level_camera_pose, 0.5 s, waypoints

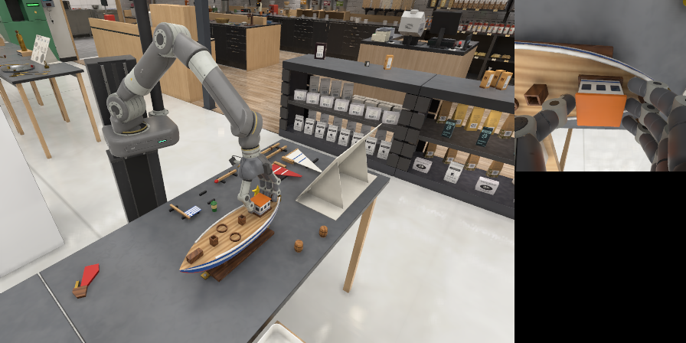R 14 630 816, 16 98 -10, 64 -3 77, 67, tips 0 -46 176, 30 45 178, 0 44 178, -30 45 178. Base. Camera 776, 1 53 85, 100 -1 0
R503658454516598490564497577067t500500500i500500500m500500500r500500500 B500500500

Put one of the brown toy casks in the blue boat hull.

R501646455516598490564497577068t500499500i500499500
